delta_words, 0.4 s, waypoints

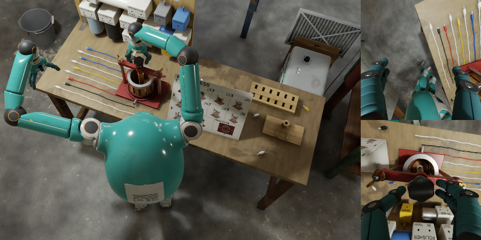R -179 1475 1062, -2 100 -1, -98 -2 19, 61, tips 0 -40 145, 12 39 147, -12 38 147. L -635 1456 940, 0 100 1, 72 -1 70, 126, tips 0 75 145, 12 -74 147, -12 -74 147. Base. Camera 1771, 2 90 44, 100 -3 0

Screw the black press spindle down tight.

R right 0 ccw 25 close 1t500500500i500500500m500500500 B500500500
